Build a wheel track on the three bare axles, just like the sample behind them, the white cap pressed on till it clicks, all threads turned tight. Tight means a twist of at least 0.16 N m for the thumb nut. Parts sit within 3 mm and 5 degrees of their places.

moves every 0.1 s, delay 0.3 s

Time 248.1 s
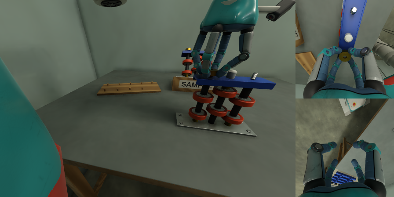C529 R601497231500600500541500591057t500465623i535500623m500535623r465500623e609424161 L537512309500600500562500421023t500519622i518500623m500483623r482500624e474464344 E544530

L500498497499552500500
L500498497499543500500t500489495i478499488r522499488
L500498497500535500500i478499488r522499488e502498499
L500498497500532500500i478499488r522499488
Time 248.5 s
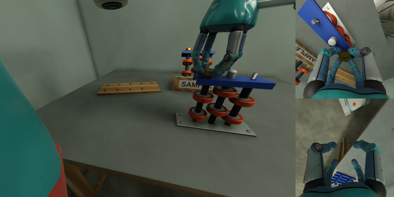C529 R601497231500600500541500591057t500465623i535500623m500535623r465500623e609424161 L537512309500600500487500401023t500519622i518500623m500483623r482500624e474465344 E544530

L500498497500531500500i478499488m500519490r522499488
L500498497499531500500i478499488r522498488
L499498497499529500500i478498487r522498488
L499498497500522500500i478498488r523498488
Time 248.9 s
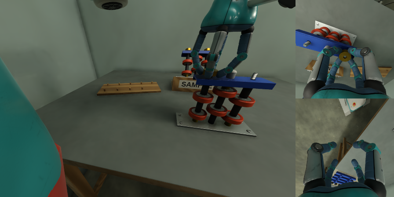C529 R601497231500600500541500591057t500465623i535500623m500535623r465500623e609424161 L537512309500600501436501423023t500520622i518500623m500483623r482500624e474465344 E544530

L499498499500497500500i478498487r523498488
Li478498488m500518491r522498488
Li479498489m500517491r523498488
Lt500486494i479498489r523498488
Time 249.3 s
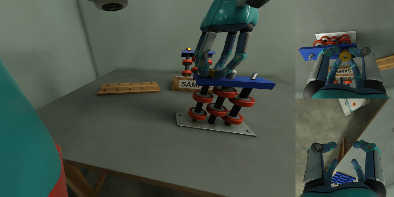C529 R601498231500600500541500591057t500465623i535500623m500535623r465500623e609424161 L538512309500600500412500452024t500521623i518500623m500483623r481500624e474466344 E544530

Li479499488r523499487
Lt500489495i483499491m500514493r519499490
Lt500496498i493500497m500505498r508500497
Lt500501500i501500500m500499500r499500500
Lt500502500i502500500m500498500r498500500
Lt500503500i503500500m500497500r497500500
Lt500504500i503500500m500497500r497500500
L499499499t500503500i507500499m500493499r494500499
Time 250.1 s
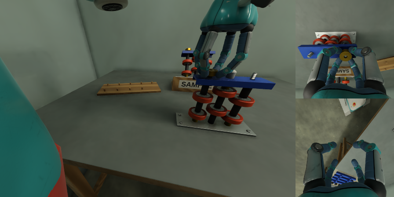C529 R601498231500600500541500591057t500465623i535500623m500535623r465500623e609424161 L538512310500600500417500445027t500523623i519500624m500482623r480500624e474466344 E544530

Lt500501500i505500500m500494500r496500499
Lt500499500i503500500m500496500
Lt500499500
hold
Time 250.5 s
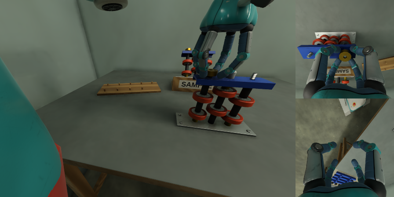C529 R601497231500600500541500591057t500465623i535500623m500535623r465500623e609424162 L537512309500600500417500444036t500527623i524500623m500477623r475500624e474466344 E544530

L499492499
L499485499
L500477500
L500473500t500501500i501500500m500498500
L500472499
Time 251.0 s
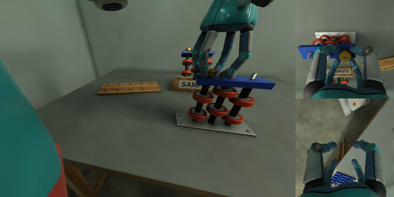C529 R601497231500600500541500591057t500465623i535500623m500535623r465500623e609424161 L537512309500600500417500444037t500526623i525500623m500475623r474500623e474465344 E544530

L500475499m500499500
L499483499
hold
hold
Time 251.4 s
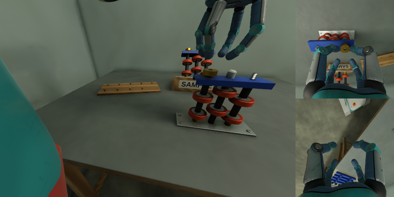C529 R601497231500600500541500591057t500465623i535500623m500535623r465500623e609424162 L538501309500600500417500444039t500526623i526500623m500474623r474500623e475460344 E544530

hold
L500499500
hold
B501500494
B502500483
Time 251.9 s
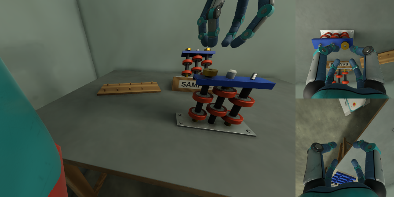C529 R601497231500600500541500591057t500465623i535500623m500535623r465500623e609424161 L537497309500600500417500444040t500527623i526500623m500473623r474500623e475458343 E544530

B503500467
L500499498 B504499454
R500499498 B505497444
B506496437
